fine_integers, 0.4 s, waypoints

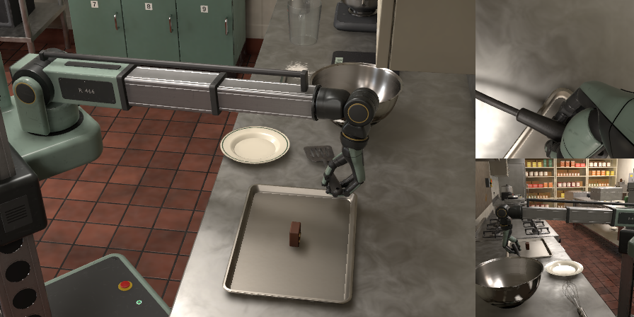R 480 -634 54, -54 45 -71, 50 -50 -71, 2, tips 15 40 121, 21 57 124, 4 56 123, -11 49 117. Camera -497 -1685 1073, 47 69 -55, 82 -58 -2
48026,-63372,5436,-22054,-9546,4477,170,1534,3963,12132,2103,5684,12379,376,5582,12318,-1150,4888,11662

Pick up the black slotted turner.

47872,-63479,5090,-21748,-9368,4743,105,1526,3996,12118,2099,5629,12362,383,5643,12306,-1153,4597,11477
